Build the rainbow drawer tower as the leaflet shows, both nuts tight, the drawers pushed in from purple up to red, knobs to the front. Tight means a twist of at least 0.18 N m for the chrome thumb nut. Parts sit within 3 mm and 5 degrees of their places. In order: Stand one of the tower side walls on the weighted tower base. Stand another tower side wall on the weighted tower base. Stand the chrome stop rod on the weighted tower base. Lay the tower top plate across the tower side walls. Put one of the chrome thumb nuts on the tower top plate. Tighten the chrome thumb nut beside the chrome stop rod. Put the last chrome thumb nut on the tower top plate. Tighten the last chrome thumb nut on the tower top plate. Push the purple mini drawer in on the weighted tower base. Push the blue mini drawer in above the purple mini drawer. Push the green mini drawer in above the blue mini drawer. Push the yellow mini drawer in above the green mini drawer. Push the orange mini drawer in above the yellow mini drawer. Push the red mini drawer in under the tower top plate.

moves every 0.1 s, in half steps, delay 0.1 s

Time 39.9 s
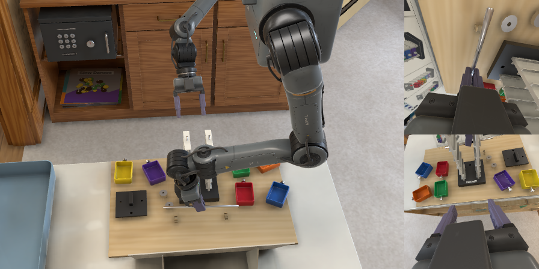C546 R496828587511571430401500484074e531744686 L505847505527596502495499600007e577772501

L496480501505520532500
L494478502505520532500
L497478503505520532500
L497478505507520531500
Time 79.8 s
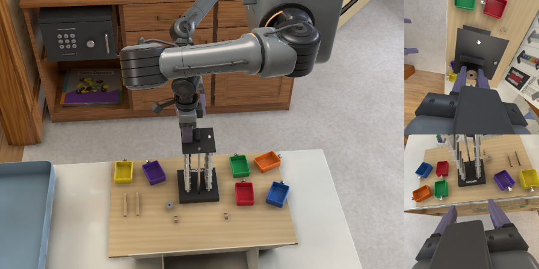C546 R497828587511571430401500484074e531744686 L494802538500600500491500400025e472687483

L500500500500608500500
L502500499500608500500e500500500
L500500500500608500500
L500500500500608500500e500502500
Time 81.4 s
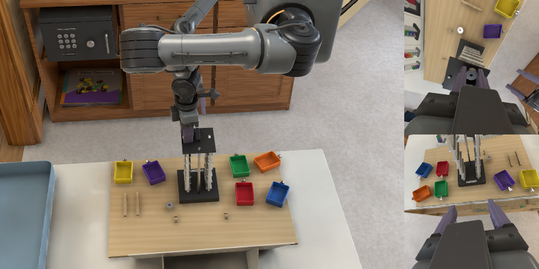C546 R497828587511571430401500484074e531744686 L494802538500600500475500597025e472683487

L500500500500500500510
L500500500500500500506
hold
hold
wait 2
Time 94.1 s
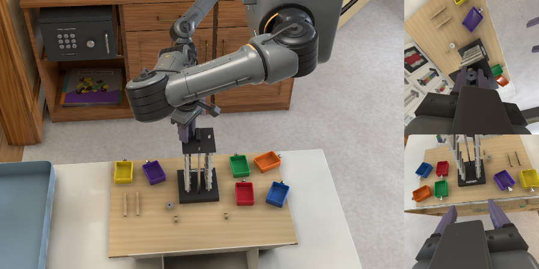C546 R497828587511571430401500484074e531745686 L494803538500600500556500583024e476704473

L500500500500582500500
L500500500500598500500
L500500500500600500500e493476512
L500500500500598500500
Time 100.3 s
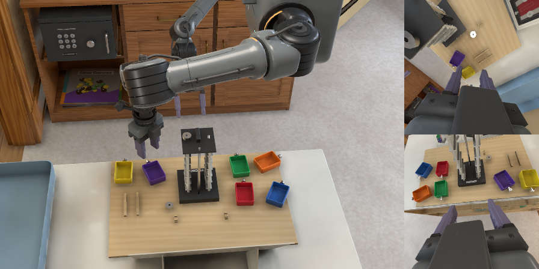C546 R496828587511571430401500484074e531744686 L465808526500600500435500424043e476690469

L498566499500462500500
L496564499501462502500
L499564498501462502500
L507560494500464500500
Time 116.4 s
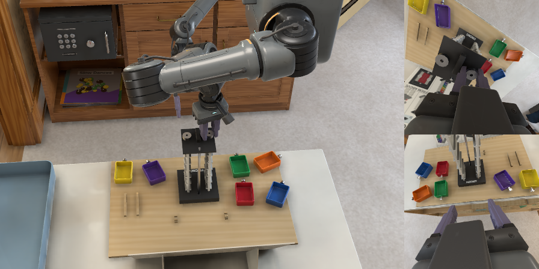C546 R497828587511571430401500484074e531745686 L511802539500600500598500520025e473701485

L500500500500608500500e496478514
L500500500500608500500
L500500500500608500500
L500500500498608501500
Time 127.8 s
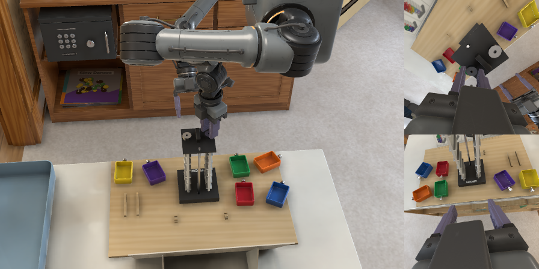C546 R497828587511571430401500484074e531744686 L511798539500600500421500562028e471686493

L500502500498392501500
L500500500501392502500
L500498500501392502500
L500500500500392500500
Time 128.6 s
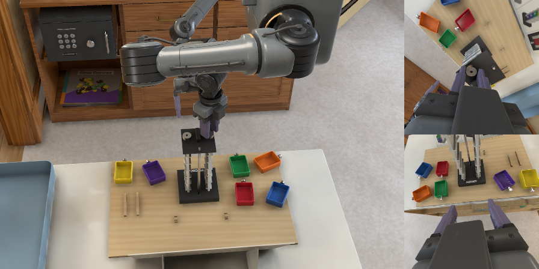C546 R497828587511571430401500484074e531745686 L511798539500600500447500415028e472694487

L500502500500392500500
L500500500500392500500e504514491
L500500500498392501500
L500500500498392501500
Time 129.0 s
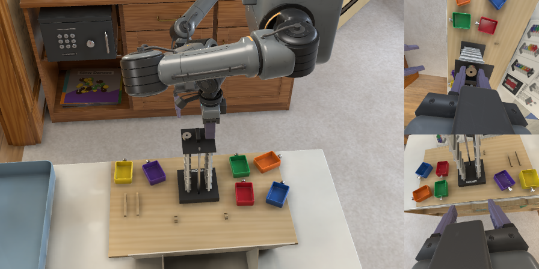C546 R497828587511571430401500484074e531745686 L511799539501600500517500401028e472697485

L500500500500392500500
L502500499501392502500e502514493
L500500500501392502500
L501500502500392500500
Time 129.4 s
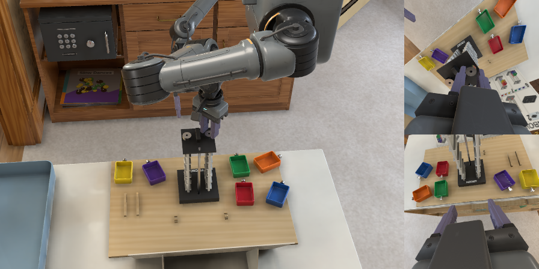C546 R497828587511571430401500484074e531744686 L511799539500600500590500455028e473702483

L500500500500392500500e498498501
L500500500500392500500e494482510
L500500500500392500500
L502500499500390500500e501508496
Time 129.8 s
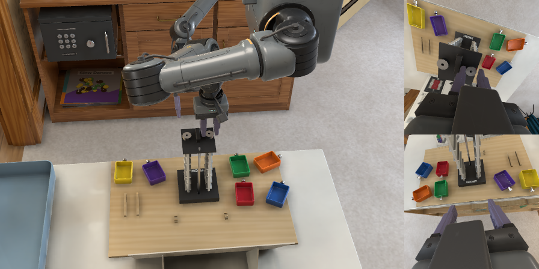C546 R496828587511571430401500484074e531745686 L511799539500600500593500537028e473701483

L501504498500416500500
L498514499500462500500
L498518501
L501516502
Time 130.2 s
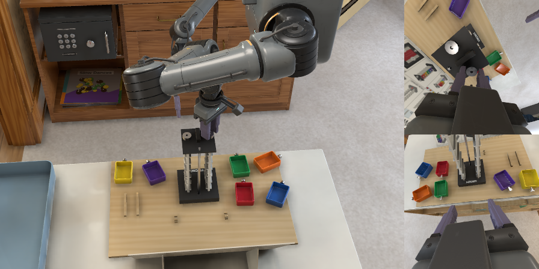C546 R497828587511571430401500484074e531744686 L511801539500600500565500576028e474704482

L499510502500500500500
hold
hold
L500500500500500500490
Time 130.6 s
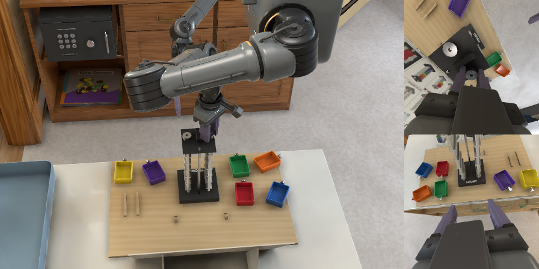C546 R497828587511571430401500484074e531744686 L511802539500600500565500576028e474705482

hold
hold
hold
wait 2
L500500500500508500500
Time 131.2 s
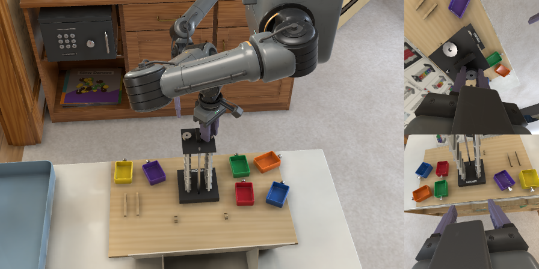C546 R497828587511571430401500484074e531744686 L511802539500600500565500576026e474705482

L500500500500548500500
L500500500500588500490
L500500500500604500500e495480512
L500500500500608500500
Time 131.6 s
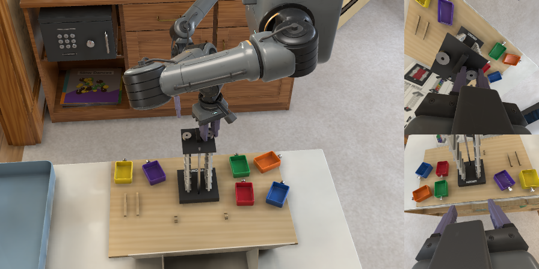C546 R497828587511571430401500484074e531744686 L511803539500600500595500530026e473703484

L500500500500608500500
L500500500500608500500e496480514
L500500500500608500500
L500500500500608500500
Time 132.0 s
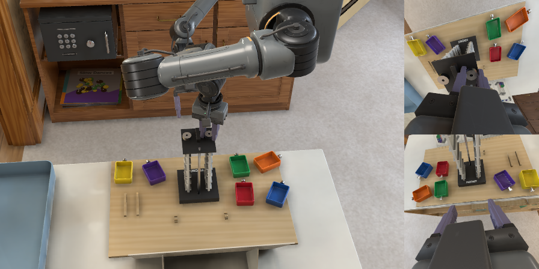C546 R497828587511571430401500484074e531744686 L510803539500600500586500449026e472699486

L502500499500608500500e494476516
L502500499500610500500
L502500499498610501500
L500500500498608501500
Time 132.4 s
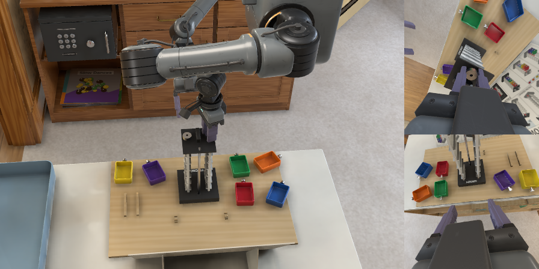C546 R496828587511571430401500484074e531745686 L511803539500600500530500405026e471695489

L500500500500608500500e497474519
L500500500500608500500
L500500500498608501500
L500500500498608501500
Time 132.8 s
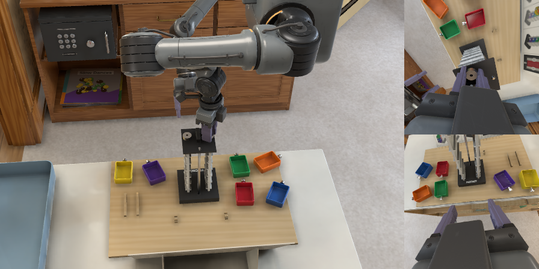C546 R497828587511571430401500484074e531744686 L511803539500600500449500414026e471690493

L499500498498608501500
L499500498500608500500e499490511
L500500500500608500500e499502502
L500500500500608500500
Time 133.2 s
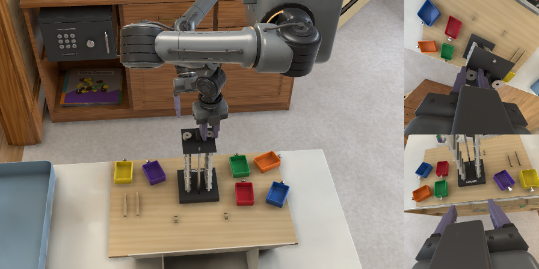C546 R497828587511571430401500484074e531745686 L511803539500600500401500490026e471687496

L500500500500608500500e500500500
L500500500500608500500e499504498
L500500500500608500500
L500500500500610500500e500500500
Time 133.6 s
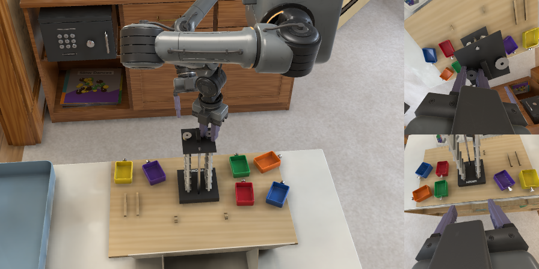C546 R497828587511571430401500484074e531744686 L511803539500600500426500567026e471686497

L500500500500610500500e498510494
L500500500500600500500
L500500500500562500500
hold
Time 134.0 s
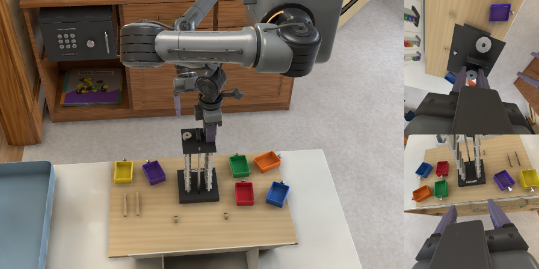C546 R497828587511571430401500484074e531744686 L511803539500600500485500599026e471686497

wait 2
L500500500500500500510
L500500500500500500503
L500492500
L500478500
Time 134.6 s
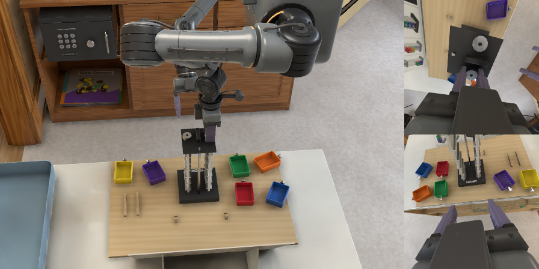C546 R497828587511571430401500484074e531744686 L511802539500600500486500599036e471686497

L500476500500476500500
L500488500500430500500
L500498500500400500500
L500500500500392500500
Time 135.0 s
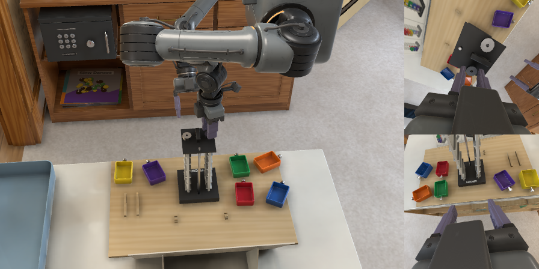C546 R497828587511571430401500484074e531744686 L511799539500600500444500583029e471686494

L500500500500392500500e499518488
L500500500500392500500
L499500498500392500500
L501500498500392500500
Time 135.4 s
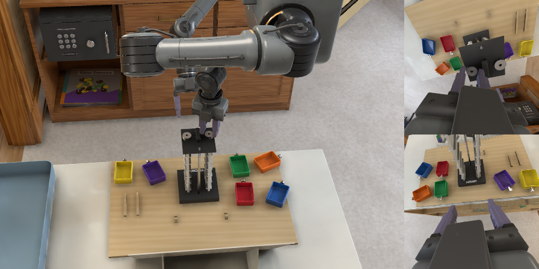C546 R497828587511571430401500484074e531745686 L511799539500600500401500514029e471690490

L500500500498392501500e502518493
L501500502498392501500
L501500502501392502500e499514490
L500500500501392502500
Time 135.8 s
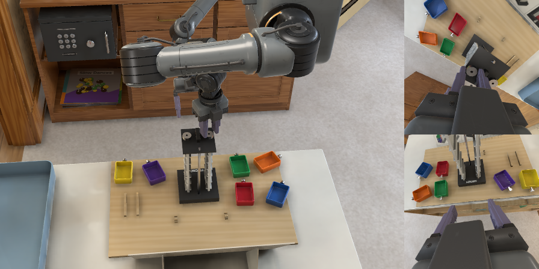C546 R497828587511571430401500484074e531744686 L511799539500600500423500436029e472694488

L499500498500392500500
L500500500500392500500
L502500499500392500500e504516493
L500502500500392500500
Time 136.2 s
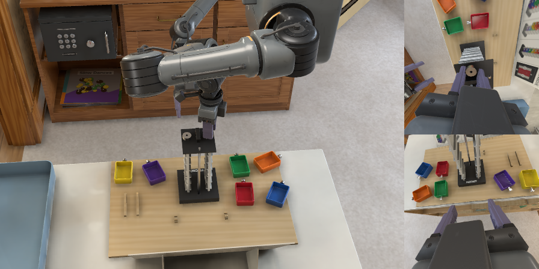C546 R497828587511571430401500484074e531744686 L511799539500600500496500400029e472698485

L500500500500392500500
L500500500500392500500
L500500500500392500500e505514495
L500500500500392500500
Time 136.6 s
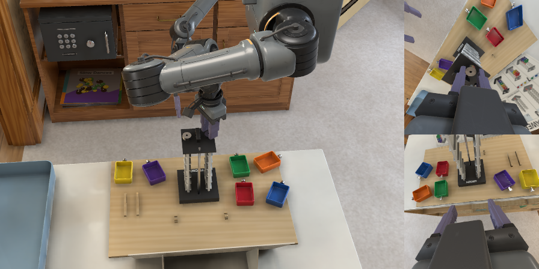C546 R497828587511571430401500484074e531744686 L511799539500600500572500430029e473702482

L500500500500392500500e501500502
L500500500500392500500e498484515
L500500500498392501500
L500500500500390500500
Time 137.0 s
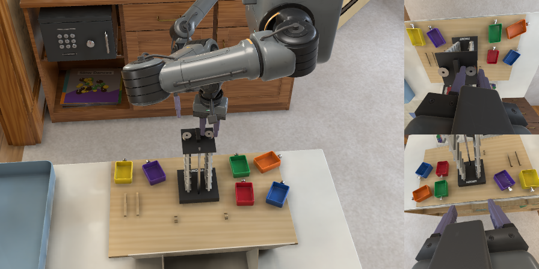C546 R496828587511571430401500484074e531744686 L511799539500600500600500506029e473701483

L502500499500390500500e502512493
L500500500500392500500
L500506500500418500500
L502514499500462500500
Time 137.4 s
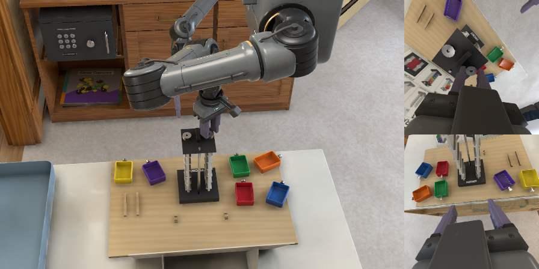C546 R497828587511571430401500484074e531745686 L511799539500600500572500570029e474704482

L500518500
L496516501
L498510501500500500500
hold
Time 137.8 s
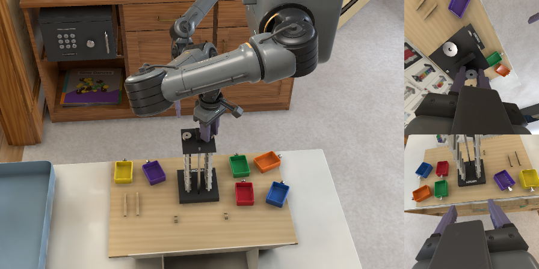C546 R497828587511571430401500484074e531744686 L511803539500600500565500576029e475707481

hold
L500500500500500500490
hold
hold
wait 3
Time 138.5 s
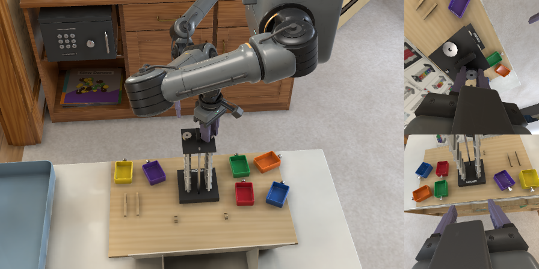C546 R497828587511571430401500484074e531745686 L511803539500600500565500576026e475708481

L500500500500508500500
L500500500500544500500
L500500500500584500490e494482510
L501500502500600500500
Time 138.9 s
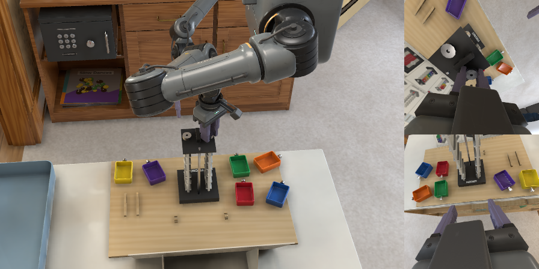C546 R497828587511571430401500484074e531744686 L511803539500600500581500559026e474706482

L501500502500602500500
L501500502500602500500
L500500500500604500500e493476512
L500500500500604500500
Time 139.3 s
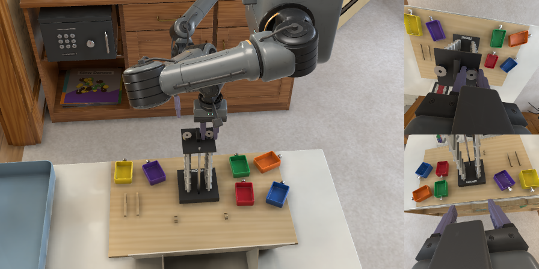C546 R497828587511571430401500484074e531744686 L511803539500600500600500494026e473703483

L500500500500602500500
L502500501500604500500
L502500501500604500500e494478516
L502500499500602500500
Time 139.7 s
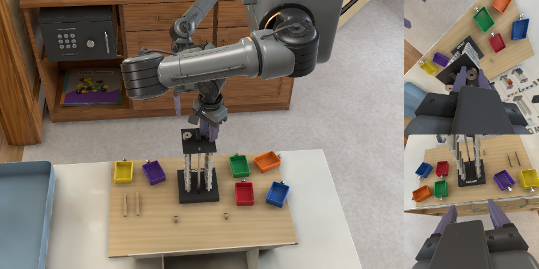C546 R497828587511571430401500484074e531745686 L511803539500600500557500418026e472698487

L500500500499602498500
L500500500498604499500
L500500500498604501500e496480522
L502500499500602500500
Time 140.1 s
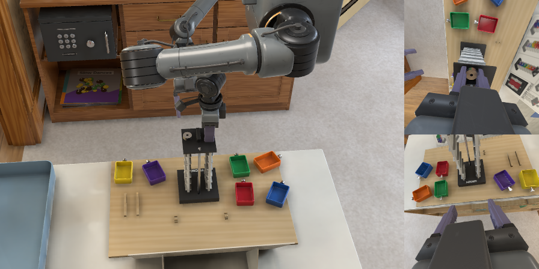C546 R497828587511571430401500484074e531744686 L511803539500600500481500402026e471694490

L499500498500602500500
Re501500502 L499500498498604501500e498476523
L500500500498604501500
L499500498500604500500
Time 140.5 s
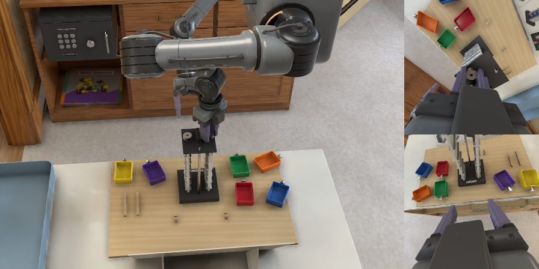C546 R497828587511571430401500484074e531744686 L511803539500600500423500436026e471690493

L499500498500602500500
L499500498500602500500e499496504
L500500500498598501500e501502502
L500500500500562500500
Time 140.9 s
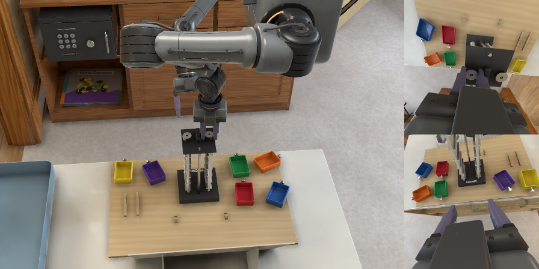C546 R497828587511571430401500484074e531744686 L511803539500600500402500519026e471687496

hold
L500500500500502500500
hold
L500500500500504500500
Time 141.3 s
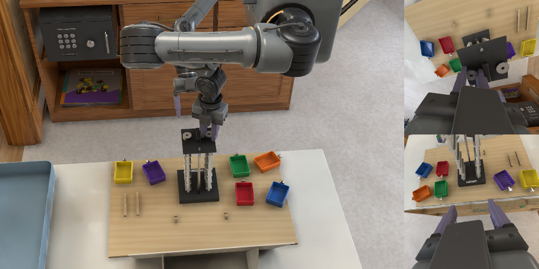C546 R497828587511571430401500484074e531744686 L511803539500600500407500536024e471687496

L500500500500528500500
L500500500500550500500
L500500500500538500500
L500500500500516500500
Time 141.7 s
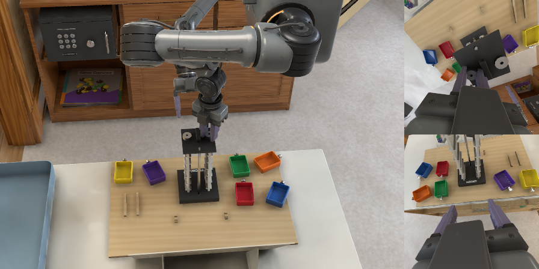C546 R497828587511571430401500484074e531744686 L510803539500600500417500556024e471686497

hold
hold
L502500499500532500504e499516488
L502500499500556500500
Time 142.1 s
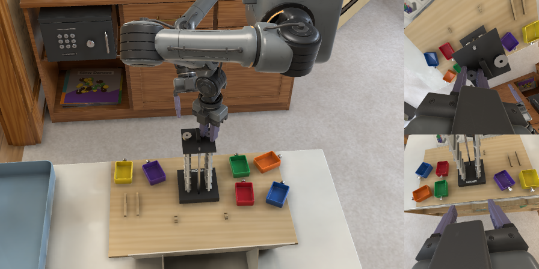C546 R497828587511571430401500484074e531744686 L510803539500600500421500561024e471686497

L500500500500540500500
L500500500500516500500
hold
hold
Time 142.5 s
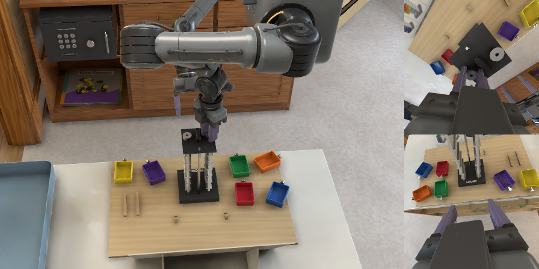C546 R497828587511571430401500484074e531744686 L510803539500600500436500577025e471687496

hold
hold
L500500500500502500510
L500500500500502500507
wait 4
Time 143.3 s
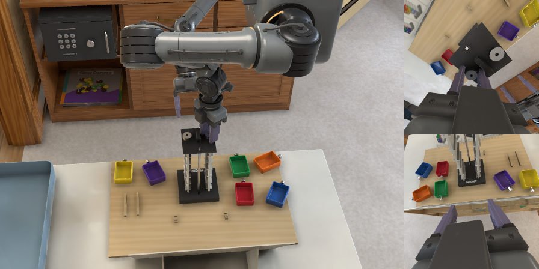C546 R497828587511571430401500484074e531744686 L511803539500600500437500578032e471687496

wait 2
R470514473506492500500 L500472500
R437526447513484503500 L497448497
R421528433514482504500 L480450472
R427530439516482504500 L466466453e513464422
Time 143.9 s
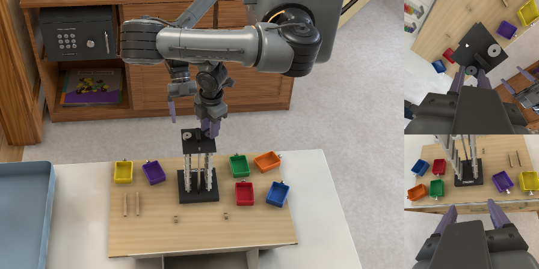C546 R488831579515575435403500476074e519753674 L510796538499600500437500578032e472679492

R429530439516484504500 L453484436e523498375
R427528437516484506500 L441496423e540532344
R429528439516482506500 L440502419e554538350
R432530442514484506500 L440502417e560518380
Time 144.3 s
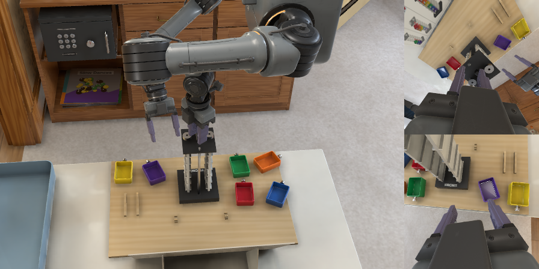C546 R472838565521582447407500464074e501757652 L498792523500600500437500578032e480683461

R449538458512488505500 L438502418e559492405
R471542477507492504500 L442500425e554486425
R487532491 L467502455e532492458
R498514499 L490502486
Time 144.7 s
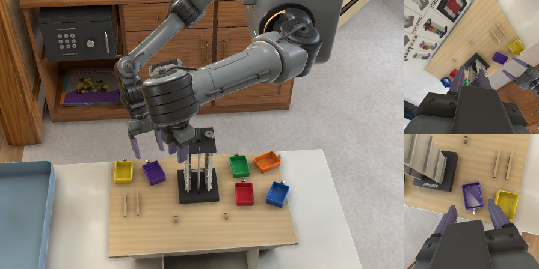C546 R462846557522586455410500456074e493756637 L486793506500600500437500578032e491682445

R501504502
R501502502 L501500502500500500500
hold
hold
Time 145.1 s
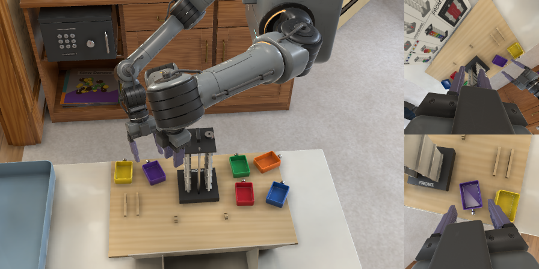C546 R462848557522586455410500456074e493756637 L485793506500600500437500578032e491681445

R500500500
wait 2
R499532498502500499500
R501562498
R501560498 L499500498
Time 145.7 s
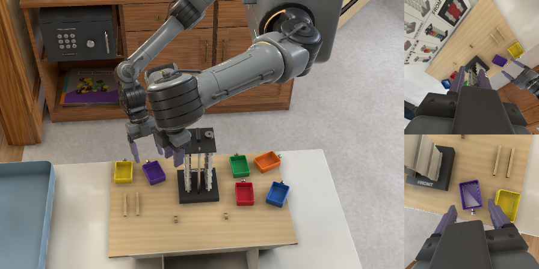C546 R462853557522587455410500456074e492757632 L485793506500600500437500578032e491681445

R500542500
R499522502
hold
hold
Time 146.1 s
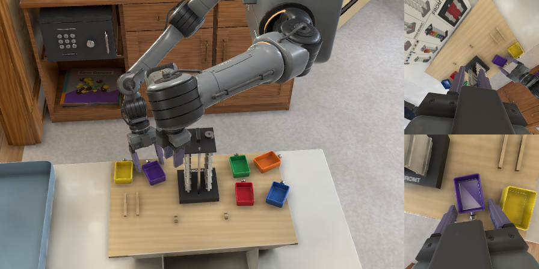C546 R462860557522587455410500456074e492757627 L485793506500600500437500578032e491681445

R498500501502500499460
R500500500502500499460
R499500498500500500460
R500500500
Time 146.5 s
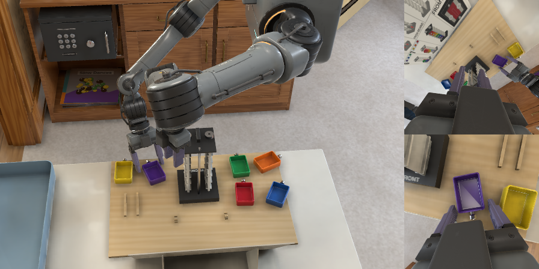C546 R462860557522587456410501456065e492757627 L485793506500600500437500578032e491681445

R500500500500500500460
R500500500500500500490
R500500500500500500490
R500500500500500500490
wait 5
R512464507500504500500
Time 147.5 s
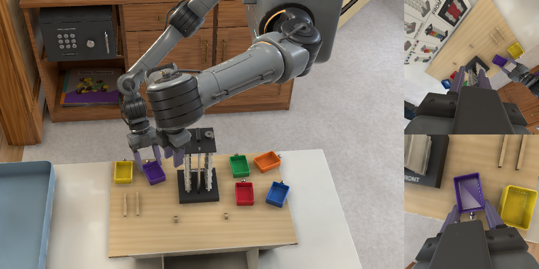C546 R462860557522587456410501456057e492757627 L485793506500600500437500578032e491681445

R528434517500508500500
R552450537498516501500
R574478544498522499500
R588492546498524499500
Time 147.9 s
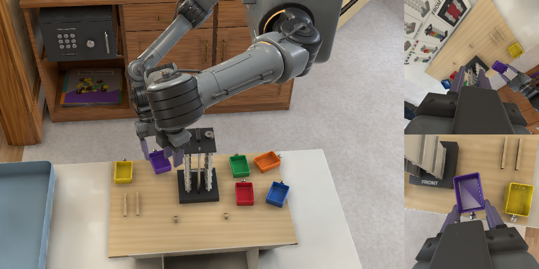C546 R472850564517587454406500467057e504760648 L485793506500600500437500578032e491681445

R585496545498524501500
R587500536498524501500
R589504523500524500500
R576506504500520500500
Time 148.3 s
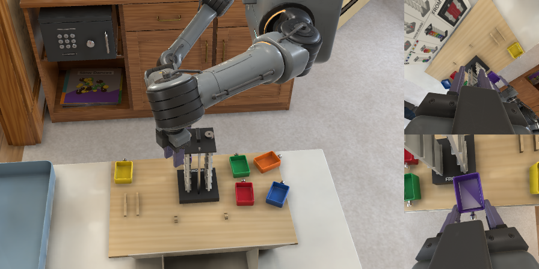C546 R492850572508587451401500485057e523760665 L485793506500600500437500578032e491681445

R553506487498514501500
R525504487
R508502492
R501500496
